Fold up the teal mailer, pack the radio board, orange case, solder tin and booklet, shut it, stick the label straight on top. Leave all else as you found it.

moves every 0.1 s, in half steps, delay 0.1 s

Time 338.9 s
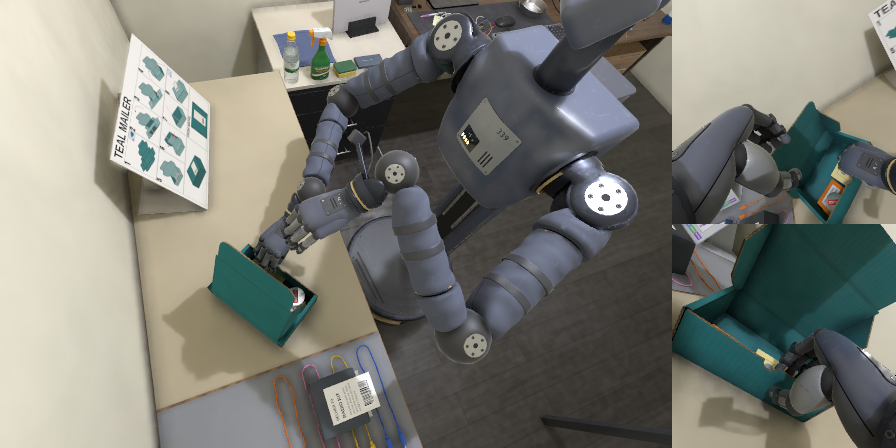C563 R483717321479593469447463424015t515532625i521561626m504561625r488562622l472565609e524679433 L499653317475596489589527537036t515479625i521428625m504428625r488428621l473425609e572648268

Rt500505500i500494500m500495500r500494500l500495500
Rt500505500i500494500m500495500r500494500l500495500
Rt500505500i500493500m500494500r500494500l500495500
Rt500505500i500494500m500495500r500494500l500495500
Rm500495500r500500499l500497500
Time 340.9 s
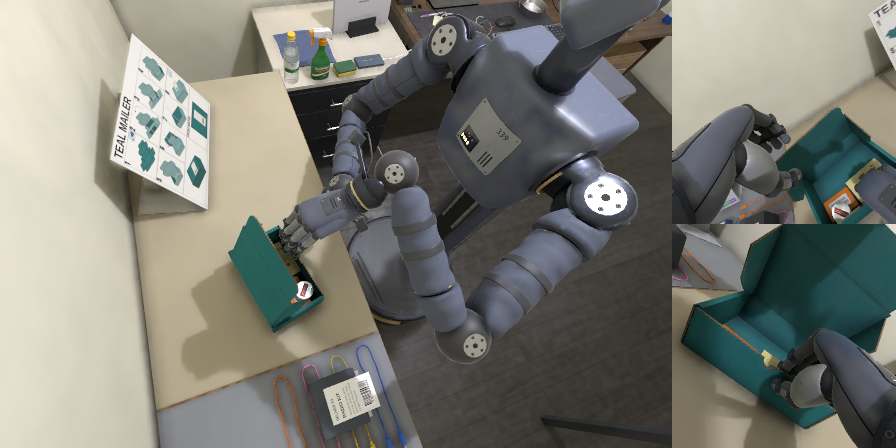C563 R498716330475594478429467438000t516540624i521553626m503552624r487551621l473553609e538689436 L499653317475596489589527537036t515479625i521428625m504428625r488428621l473425609e572648268

R532486517505516493500e513510492
R528486515507516493500t501526488i498483492m501495498l500499500e508506487
R526486512507516491500e509508483
R524484512506514489500
R522482512506514489500i493486494
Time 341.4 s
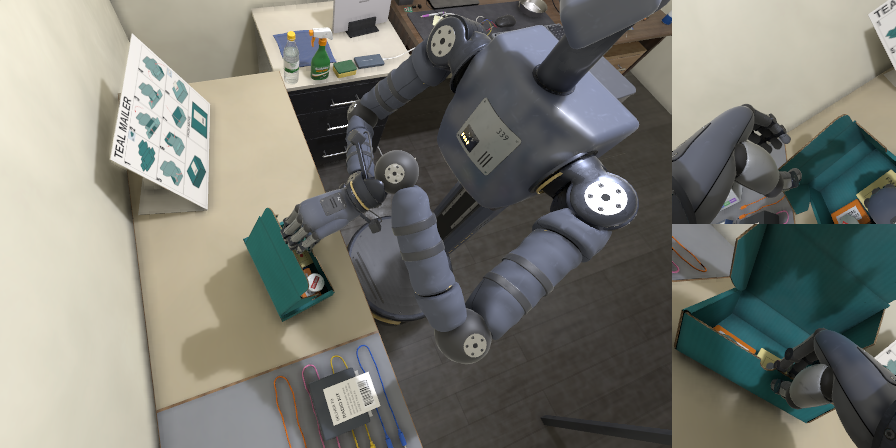C563 R505713334480597486418476448000t517539624i527551626m504552625r487551621l472554609e541691433 L499653317475596489589527537036t515479625i521428625m504428625r488428621l473425609e572648268

R518480511508514489500
R517480511508512487500t499528487i494484493r501497499l501498499
R513480510506512487500t501526488i500481491l500499500
R509480507506512487500
R507480505508510485500
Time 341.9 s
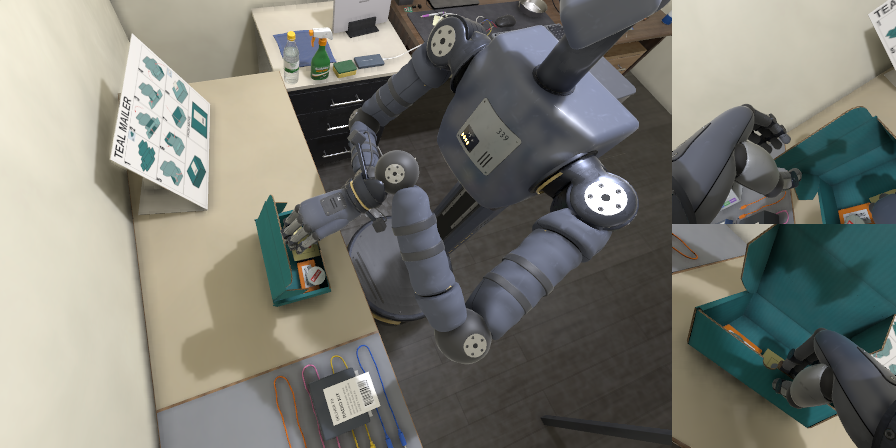C563 R510708338491599495410489457000t516541624i522553626m504552625r488551621l473552609e542693427 L499653317475596489589527537036t515479625i521428625m504428625r488428621l473425609e572648268

R505480505506510485500i496482492l501498499
hold
R500496502502502498500
hold
hold
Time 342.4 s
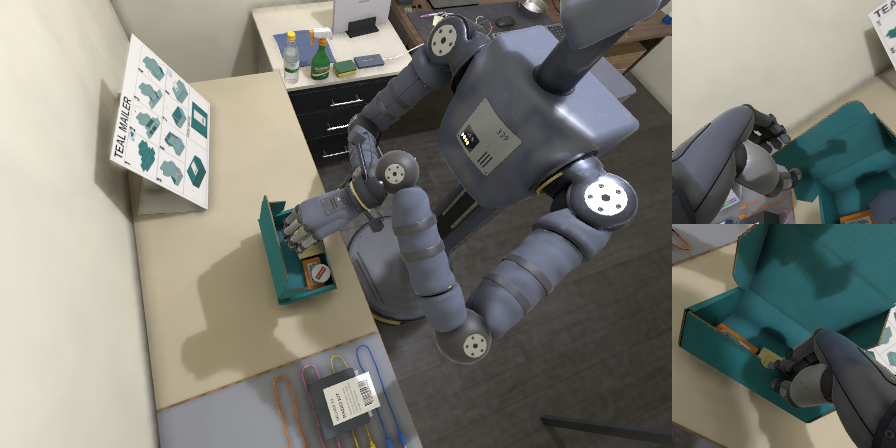C563 R511705339499600500407499463000t517540624i526552626m504552625r488551621l474552609e541692421 L499653317475596489589527537036t515479625i521428625m504428625r488428621l473425609e572648268

R492492497501500494500
R485484494504500488500
R481482491506500485500i493482491l500499500e470480475
R481484491506500485500e465476478
R481484493504500485500e467476481
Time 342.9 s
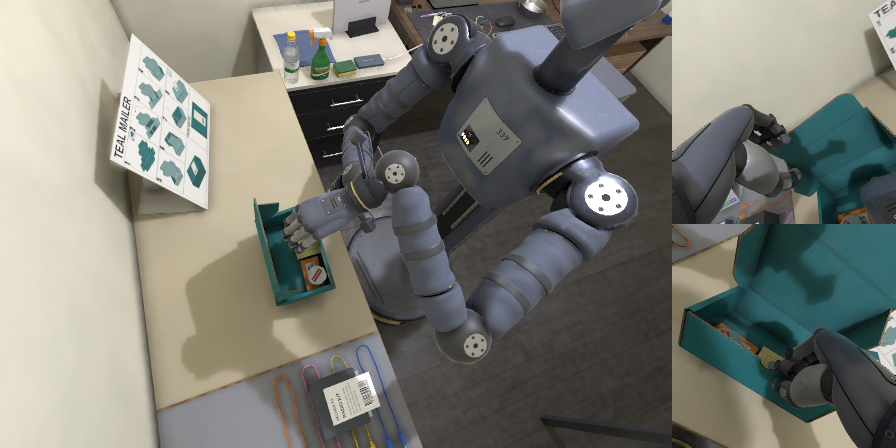C563 R508702337508600503408509463000t517540624i524552626m504552625r488551621l474553609e537690417 L499653317475596489589527537036t515479625i521428625m504428625r488428621l473425609e572648268

R483484495504500486500e471478481
R490490496503500492500e482486489
Ri496481491r500496498l502498499
hold
hold
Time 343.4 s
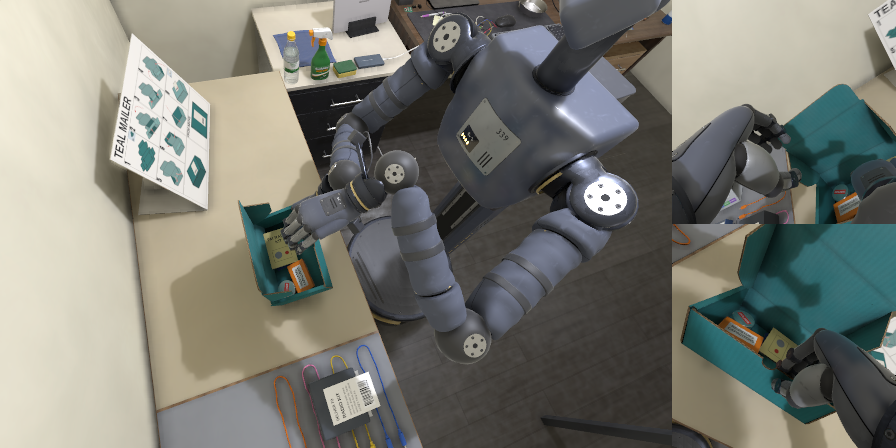C563 R505699336516598506409517463000t517540624i523553626m504552625r487551621l474552609e531685413 L499653317475596489589527537036t515479625i521428625m504428625r488428621l473425609e572648268

Rt499526488l501500500
R502500502500500502500
R511508506496500510500e501502520
R523516510493500519500e508510536
R526520512492500523500e520516542
R527524510492500523500e524518540
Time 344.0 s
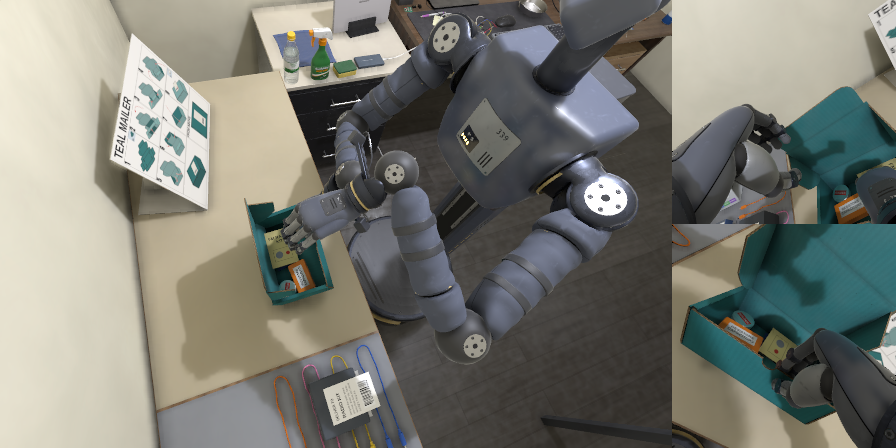C563 R508702337509600503408510463000t516540624i523553626m504552625r487551621l474553609e532687418 L499653317475596489589527537036t515479625i521428625m504428625r488428621l473425609e572648268

R527524510490500523500
R525526510490500523500i496480491l499499499
R523526508490500523500
R523526508492500523500
R521526509493500521500
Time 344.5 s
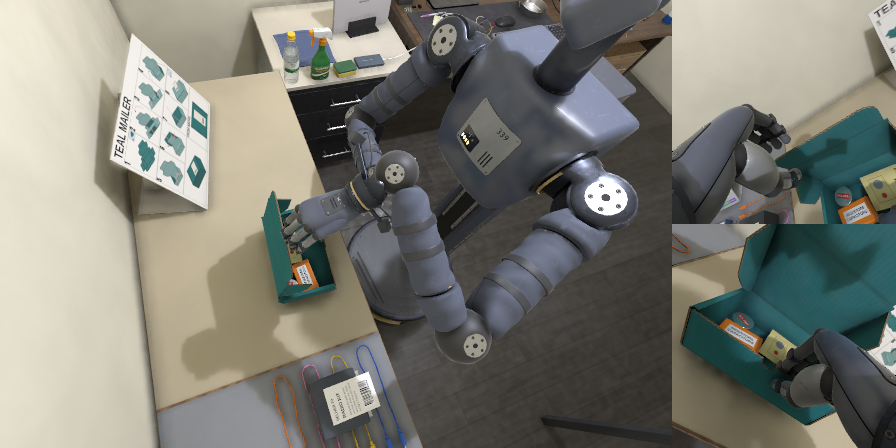C563 R514709340487599495408486463000t516540624i522553626m504552625r487551621l473553609e540691428 L499653317475596489589527537036t515479625i521428625m504428625r488428621l473425609e572648268

R517526509493500519500
R513522506493500517500
R512520504493500517500
R512518504494500515500
R510516504494500511500
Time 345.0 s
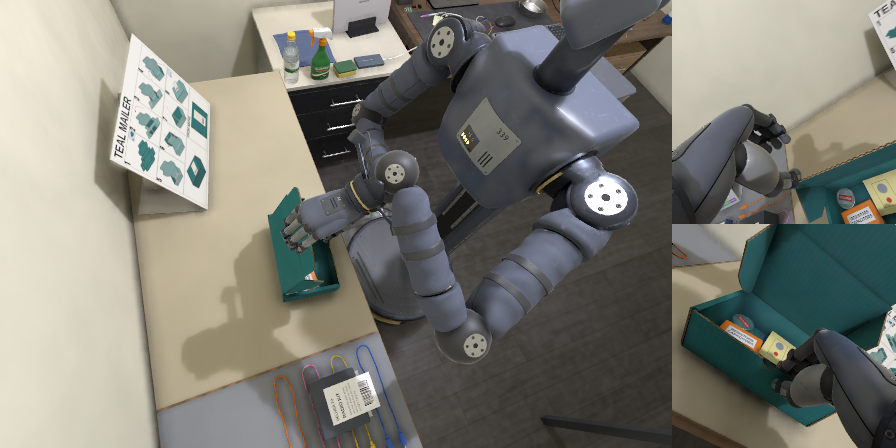C563 R517715341470595488412468464000t516540624i522553626m504552625r487551621l473553608e546693436 L499653317475596489589527537036t515479625i521428625m504428625r488428621l473425609e572648268

hold
hold
R500500500502500502500
hold
hold
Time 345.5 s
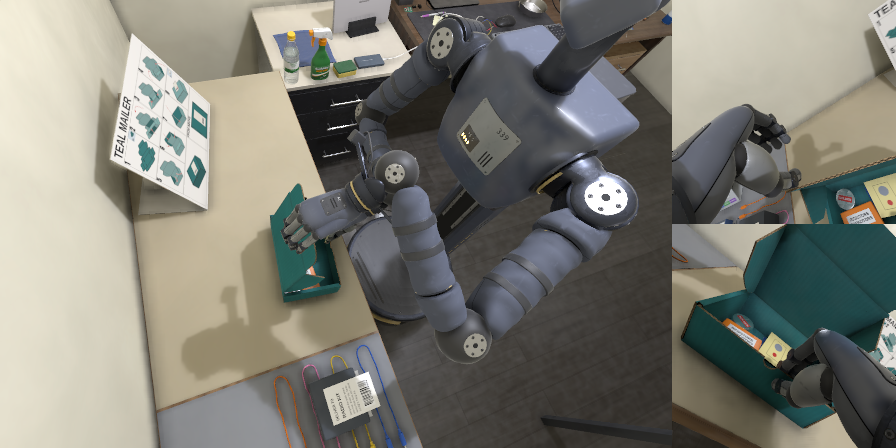C563 R518717342465593486414462465000t516540624i522553626m504552625r487550621l473552608e547694438 L499653317475596489589527537036t515479625i521428625m504428625r488428621l473425609e572648268

L513512522498508510500t500499500r500502500l500502500
R500500500 L523526544495514517500t500494499i500502500m500502500
Rt498525488i497479490 L528534555493518521500t500498500
L526536553493518521500t500493499i500504500r500503500l500504500
L512542536495512519500t499499500m500503500
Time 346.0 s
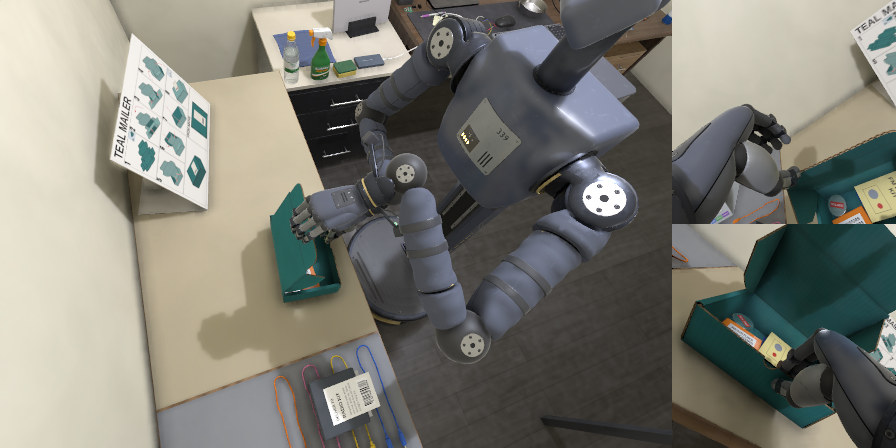C563 R518717342465593486414462465000t516540624i522553626m504552625r487550621l473552608e547694438 L503658325464592489588538528031t516475624i521429625m504429625r488429621l473427609e574653269

L497548518497506516500t500492498i500504499m500503499e521526497
L487550504498502512500t501482495i500509498m500506498
L484546497497502508500t500498500i500501500m500501500r500505500l500504500
L490528496t501492498i500505499m500503500l500505500
L496512497500500502500t499506503i500501501m500502501r500505500l500505500
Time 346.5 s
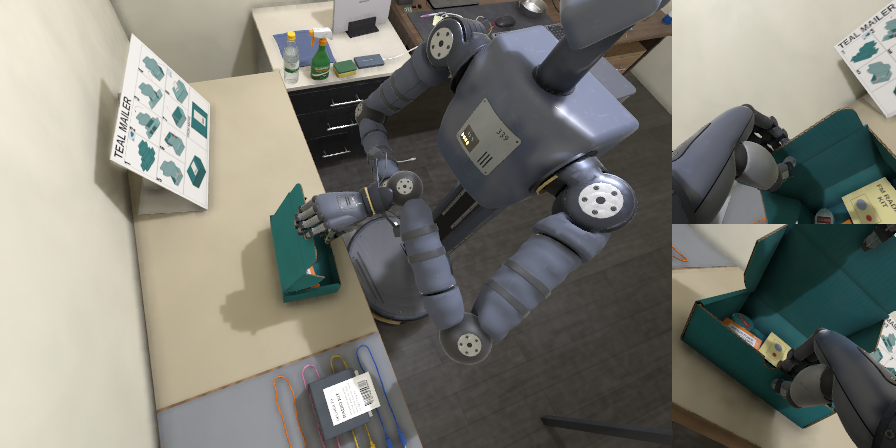C563 R518718342465593486414462465000t516540624i522553626m504552625r487550621l473552608e547694437 L502670330451586488584551520011t516462621i521437624m504434624r488433621l473431609e579661268

Lm500504501r500505500l500505500
Lt499503502i500501501m500504500r500505500l500504500
L500500500t500499501i500503501m500505500r500505500l500504500
Lt500497500i500504500m500505500r500505500l500504500
Lt500496500i500505500m500504500r500505500l500504500
